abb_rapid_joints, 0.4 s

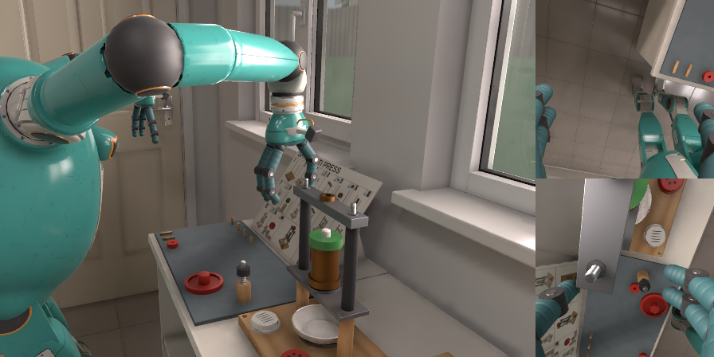R joints 79 106 -64 109 -76 85 20, 389 -454 282, 5 -1 -100, -100 -6 -5, 79, tips 0 -53 146, 12 44 147, -12 44 147. L joints 87 80 -56 127 -75 95 -22, 358 234 287, 0 0 -100, 0 -100 0, 126, tips 0 75 145, 12 -74 147, -12 -74 147. Torso joints 472. Base. Camera -101 -1084 521, 55 79 -27, 82 -57 1
T_ROB_R: MoveAbsJ [78.7,105.8,-64.1,108.9,-75.6,84.9,20.3], vmax, fine, tool0;
T_ROB_R: g_MoveTo 79.2;
T_ROB_R: Set_thumb [0.0,-52.5,145.6];
T_ROB_R: Set_index [11.5,43.7,146.5];
T_ROB_R: Set_middle [-11.5,43.8,146.6];
T_ROB_L: MoveAbsJ [86.5,80.1,-55.9,126.7,-75.2,95.2,-21.7], vmax, fine, tool0;
T_ROB_L: g_MoveTo 126.1;
T_ROB_L: Set_thumb [0.0,75.1,145.4];
T_ROB_L: Set_index [11.5,-74.1,146.5];
T_ROB_L: Set_middle [-11.5,-74.1,146.5];
Set_torso [472.3];
Set_base [0.0,0.0,0.0];

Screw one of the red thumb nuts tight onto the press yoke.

T_ROB_R: MoveAbsJ [83.2,98.6,-69.8,121.6,-79.3,80.8,25.4], vmax, fine, tool0;
T_ROB_R: g_MoveTo 53.2;
T_ROB_R: Set_thumb [0.0,-38.5,145.6];
T_ROB_R: Set_index [11.5,31.6,146.6];
T_ROB_R: Set_middle [-11.5,31.8,146.7];
T_ROB_L: MoveAbsJ [86.6,80.2,-55.8,126.8,-75.1,95.2,-21.6], vmax, fine, tool0;
Set_base [0.0,-0.1,0.0];
